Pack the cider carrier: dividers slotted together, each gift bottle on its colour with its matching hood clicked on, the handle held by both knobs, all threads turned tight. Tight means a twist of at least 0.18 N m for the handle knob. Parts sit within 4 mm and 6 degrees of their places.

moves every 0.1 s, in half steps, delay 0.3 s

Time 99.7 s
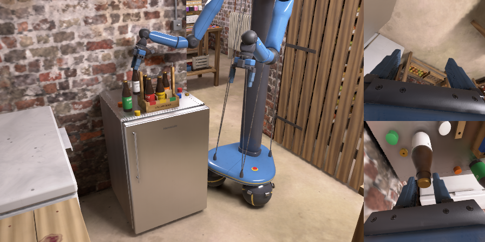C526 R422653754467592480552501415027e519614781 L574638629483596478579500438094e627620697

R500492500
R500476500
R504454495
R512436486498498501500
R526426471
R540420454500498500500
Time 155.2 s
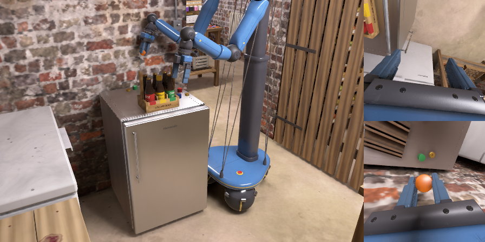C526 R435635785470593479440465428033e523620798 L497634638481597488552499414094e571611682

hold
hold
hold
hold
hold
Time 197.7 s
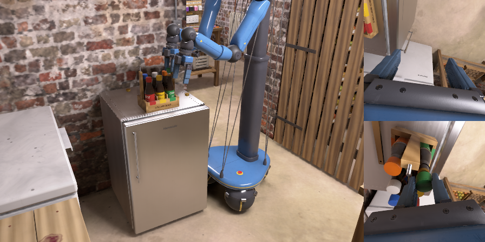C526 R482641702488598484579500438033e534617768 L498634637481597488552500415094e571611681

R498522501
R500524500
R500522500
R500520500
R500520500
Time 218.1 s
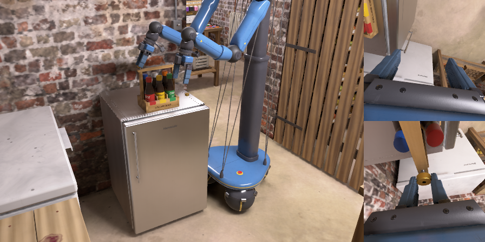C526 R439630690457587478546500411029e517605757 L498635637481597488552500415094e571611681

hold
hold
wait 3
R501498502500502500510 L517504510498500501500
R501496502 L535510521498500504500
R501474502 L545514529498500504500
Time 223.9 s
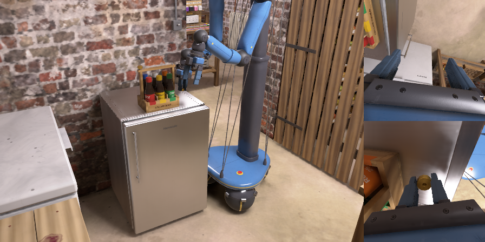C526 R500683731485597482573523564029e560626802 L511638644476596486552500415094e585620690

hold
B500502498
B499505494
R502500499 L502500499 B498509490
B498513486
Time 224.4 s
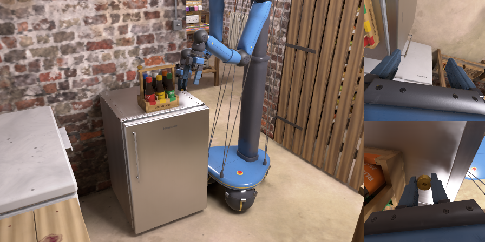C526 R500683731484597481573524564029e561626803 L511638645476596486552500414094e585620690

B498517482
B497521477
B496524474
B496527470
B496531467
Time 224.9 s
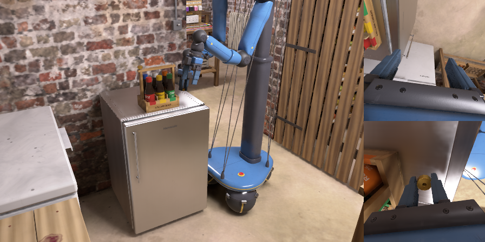C526 R503683731483597482577524559029e568626799 L509638644476596487546500411094e586620684

B496534463
B495536460
B495539457
B495542454
B495545451
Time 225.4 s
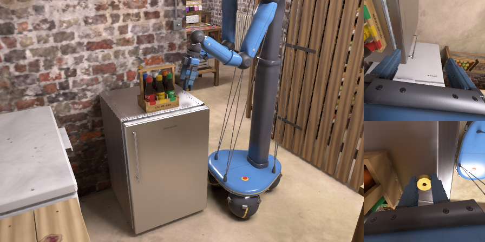C526 R510683730481597485584524548029e584626789 L504638644474596490534500406094e586620673

B494547448
B494549446
B494550444
B494552443
B494553442
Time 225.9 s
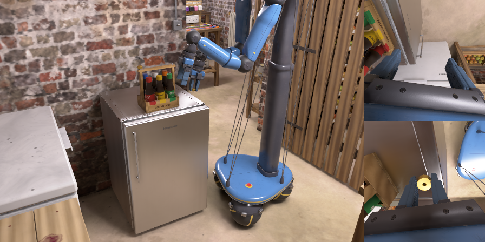C526 R521683728478597489592524531029e605626771 L498638644473596496515500401094e583620657

B494555440
B494555439
B494556438
B494556439
B494556438
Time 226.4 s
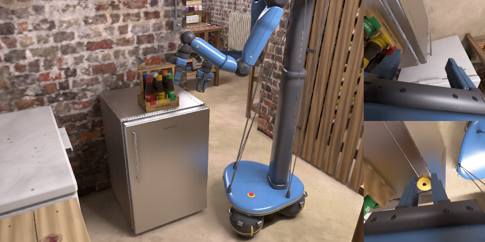C526 R532683723476597494597524509029e623626746 L491638647472596502492500400094e577620640

B494556438
B493556439
B493555440
B494554441
B494553442
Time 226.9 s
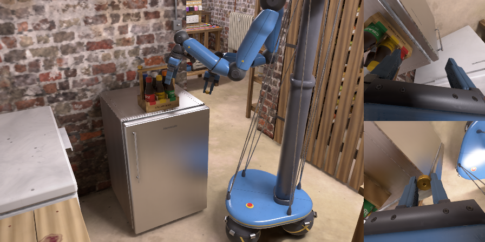C526 R542683715475597500596524486029e636626715 L483638651474596509468500405094e566620623

B494552443
B494549445
B495547448
B495546450
B495544452
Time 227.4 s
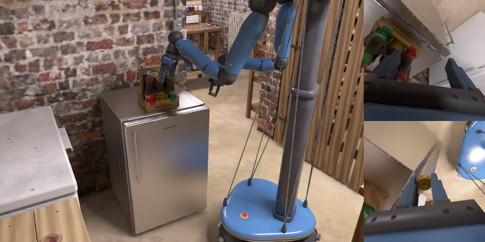C526 R549683705476597505590524465029e641626685 L478638656476596514448500415094e552620611

B495540455
B495537458
B495535462
B495532465
B496529468
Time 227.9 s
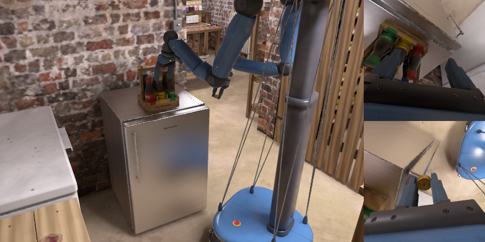C526 R553683697477597509583524450029e641626664 L474638660479596518434500424094e541620605

B496525472
B497522476
B497518480
B498515483
B498511487
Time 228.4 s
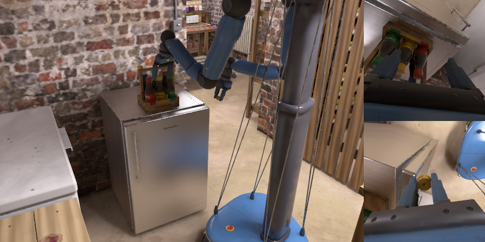C526 R555683690479597512576524439029e637626644 L472638664482596521425500434094e530620600

B499508492
B499504496
hold
hold
hold
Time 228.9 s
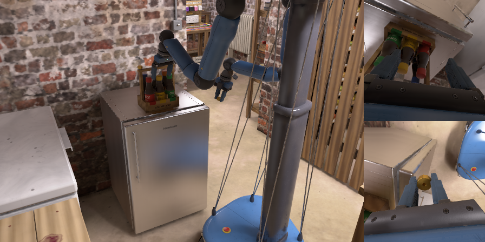C526 R556683688479597513573524436029e635626638 L472638666483596521422500437094e527620599

hold
hold
R496496501500498500500
R479480505499488496500
R458460513497476490500
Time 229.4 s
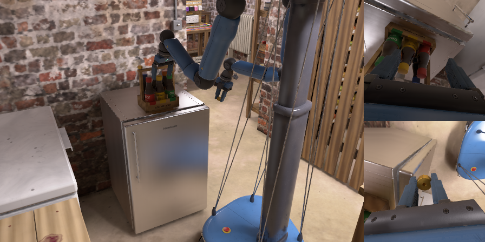C526 R556683689479597513573524436029e636626638 L472638666483596521422500437094e527620599

R441444521497466485500
R429434524497460485500
R423430526497456485500
R423428526498456487500
R426426527499456488500
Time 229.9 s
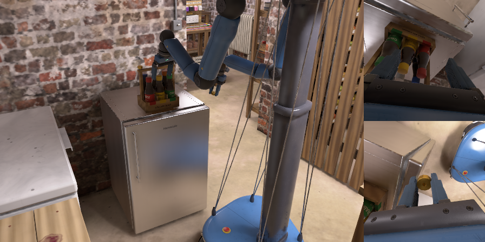C526 R543671693486599507588515456029e619625648 L472638666483596521422500437094e527620599

R426426527499456491500
R424426525500458493500
R423426526501456494500
R424428528499456496500
R424428528499456496500
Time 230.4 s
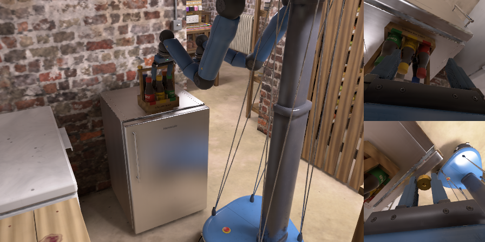C526 R522651700495600501600505497029e592614662 L472638666483596521422500437094e527620599

R421428527500454497500
R419430529502452499500
R421438527500450500500
R424452525500452500500
R442484519501462502500
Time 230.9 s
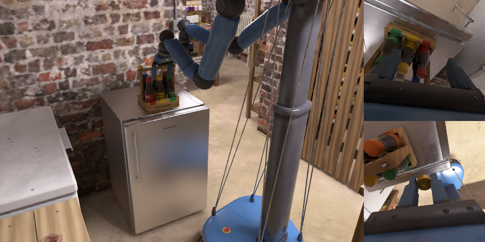C526 R500632709500600500591500541029e569593673 L472638666483596521422500437094e527620599

R464512511501476502500
R482516506501488502500
hold
hold
hold
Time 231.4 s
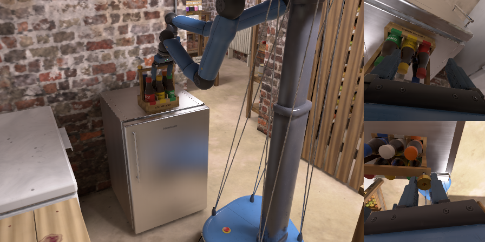C526 R486628713500600500575500566029e558573677 L472639666483596521422500437094e527620599

R503502500
R503508500
R502510499
R502510499
R502510499
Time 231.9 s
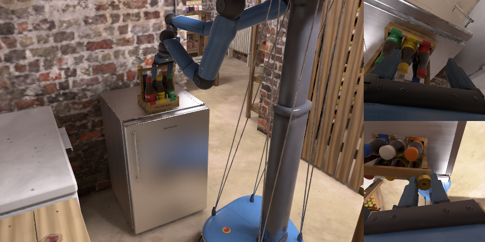C526 R487628713500600500575500566029e558574677 L472638666483596521422500437094e527620599

R502510499
R502508499
R503510500
R503512500
R503508500
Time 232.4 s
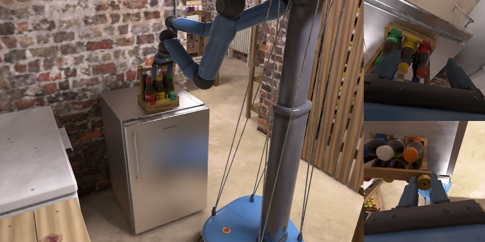C526 R487631713499600500575500566029e558575677 L472638666483596521422500437094e527620599

hold
hold
L493494510501484494500
L482488520503464488460
L475484528505452484460
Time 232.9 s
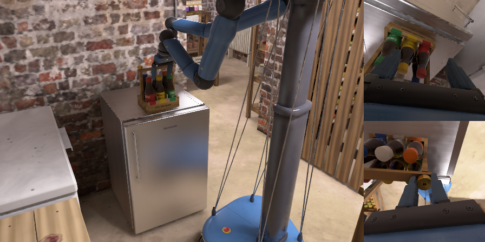C526 R486633713499600500575500566029e558575677 L472638666483596521422500437094e527620599

L472480533504444482460
L469478535503440480500
L469480535505440479500
L470480534505440479463
L469478532503438480500
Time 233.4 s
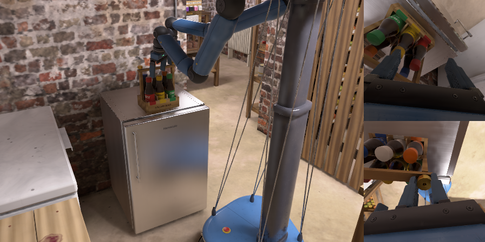C526 R486633713499600500575500566029e559575677 L466635673488598518454511412086e520615606

L467478533502438482500
L470478534500440483500
L471478531498440484500
L469478529498438484500
L470478527497438485500
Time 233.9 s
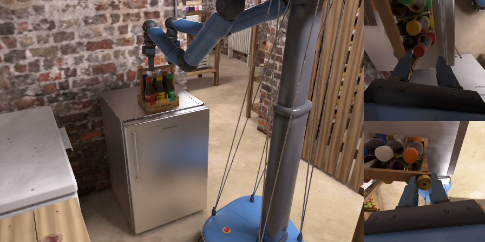C526 R486633713499600500575500566029e559575677 L456629683498599515520516403042e507602619

L472480523496438488500
L474482519496438491500
L476482515496438491500
L478482511495436494500
L483484507494436495500
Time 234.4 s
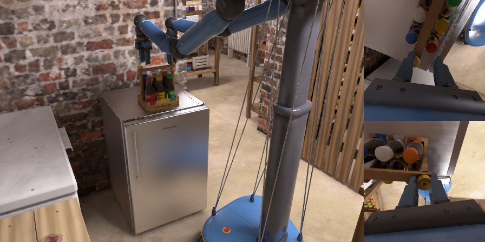C526 R486633713499600500575500566029e559575677 L448624690503599512573506432042e498588627

L485486503493436497500
L487488502492438499500
L490490500492438499500
L492496496494436499500
L494508495493438500500
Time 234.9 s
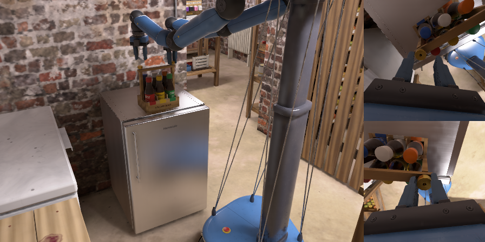C526 R486633713499600500575500566029e559575677 L442620692502600507599499486042e494580631

L496520495493444500500
L499530496494456499500
L502538496497472500500
L502526499498486501500
L502508499
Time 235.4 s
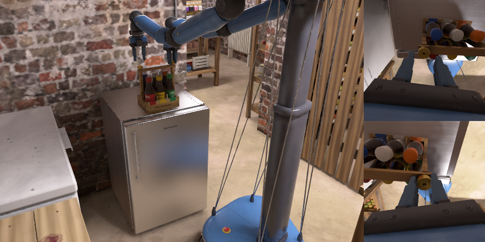C526 R486633713499600500575500566029e559575677 L441623690500600501592499539042e494578632

hold
hold
L501512502500500500497
L501524502
L503528500
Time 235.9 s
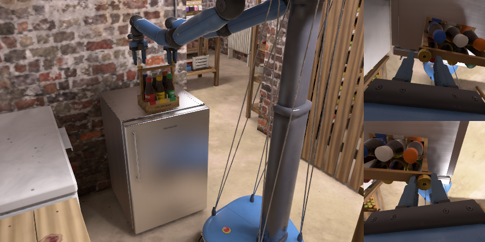C526 R486633713499600500575500566029e559575677 L441627690500600500589500545042e494579632

L503526500
L503514500
hold
L500498500
hold
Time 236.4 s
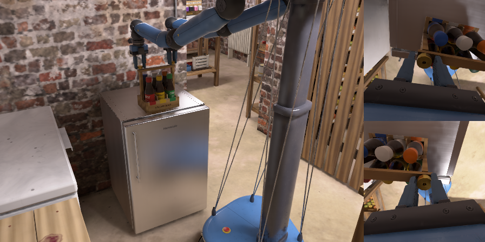C526 R486633713499600500575500566029e559575677 L441633690500600500589500545039e495580631

hold
hold
L501500502500500500481
hold
hold
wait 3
